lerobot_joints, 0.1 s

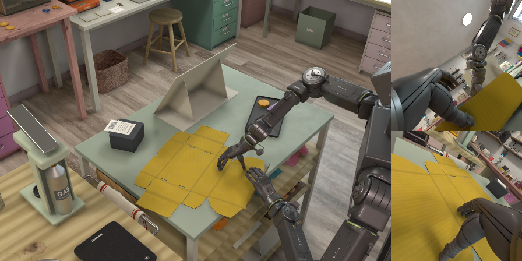R joints 87 33 -113 96 52 -39 63, 563 -67 816, -3 7 -100, 92 40 0, 81, tips 11 -10 103, 18 89 104, 2 90 106, -11 90 102, -24 88 86. L joints 15 47 -57 124 -73 -25 110, 447 35 894, 68 -56 -48, -39 28 -88, 67, tips 13 4 104, 18 -76 105, 3 -76 105, -10 -76 102, -23 -76 91. Torso joints 674. Base. Camera 220 1168 2027, 30 -72 -62, -92 -39 1
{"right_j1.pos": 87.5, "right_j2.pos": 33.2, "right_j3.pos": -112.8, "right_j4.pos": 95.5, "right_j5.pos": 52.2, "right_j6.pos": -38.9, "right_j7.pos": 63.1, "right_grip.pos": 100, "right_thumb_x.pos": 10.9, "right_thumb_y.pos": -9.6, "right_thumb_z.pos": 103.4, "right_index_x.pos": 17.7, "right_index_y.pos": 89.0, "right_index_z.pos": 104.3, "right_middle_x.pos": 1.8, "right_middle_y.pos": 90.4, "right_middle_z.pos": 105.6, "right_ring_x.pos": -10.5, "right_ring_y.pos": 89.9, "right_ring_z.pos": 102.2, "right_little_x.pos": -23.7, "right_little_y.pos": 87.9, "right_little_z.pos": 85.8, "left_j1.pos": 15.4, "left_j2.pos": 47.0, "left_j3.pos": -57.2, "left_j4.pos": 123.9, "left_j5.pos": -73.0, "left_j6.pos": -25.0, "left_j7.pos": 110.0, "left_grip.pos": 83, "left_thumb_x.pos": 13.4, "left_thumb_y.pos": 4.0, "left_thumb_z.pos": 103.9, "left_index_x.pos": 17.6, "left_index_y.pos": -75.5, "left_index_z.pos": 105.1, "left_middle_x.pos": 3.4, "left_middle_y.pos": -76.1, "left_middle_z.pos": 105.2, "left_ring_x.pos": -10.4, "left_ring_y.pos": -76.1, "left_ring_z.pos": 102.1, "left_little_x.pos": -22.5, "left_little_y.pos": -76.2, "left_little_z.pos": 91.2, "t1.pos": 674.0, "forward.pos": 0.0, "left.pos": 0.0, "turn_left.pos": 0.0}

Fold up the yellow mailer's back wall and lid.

{"right_j1.pos": 86.9, "right_j2.pos": 33.1, "right_j3.pos": -113.0, "right_j4.pos": 95.3, "right_j5.pos": 51.9, "right_j6.pos": -38.5, "right_j7.pos": 63.2, "right_grip.pos": 100, "right_thumb_x.pos": 13.8, "right_thumb_y.pos": -10.0, "right_thumb_z.pos": 103.2, "right_index_x.pos": 17.8, "right_index_y.pos": 89.0, "right_index_z.pos": 104.3, "right_middle_x.pos": 3.9, "right_middle_y.pos": 86.4, "right_middle_z.pos": 106.0, "right_ring_x.pos": -10.6, "right_ring_y.pos": 89.9, "right_ring_z.pos": 102.2, "right_little_x.pos": -23.7, "right_little_y.pos": 87.8, "right_little_z.pos": 85.8, "left_j1.pos": 16.4, "left_j2.pos": 44.1, "left_j3.pos": -55.8, "left_j4.pos": 119.6, "left_j5.pos": -77.6, "left_j6.pos": -24.4, "left_j7.pos": 114.0, "left_grip.pos": 67, "left_thumb_x.pos": 11.4, "left_thumb_y.pos": -10.0, "left_thumb_z.pos": 104.9, "left_index_x.pos": 17.6, "left_index_y.pos": -75.6, "left_index_z.pos": 105.1, "left_middle_x.pos": 3.4, "left_middle_y.pos": -76.2, "left_middle_z.pos": 105.3, "left_ring_x.pos": -10.5, "left_ring_y.pos": -76.6, "left_ring_z.pos": 102.2, "left_little_x.pos": -22.7, "left_little_y.pos": -77.8, "left_little_z.pos": 91.3, "t1.pos": 673.6, "forward.pos": 0.0, "left.pos": 0.0, "turn_left.pos": 0.0}
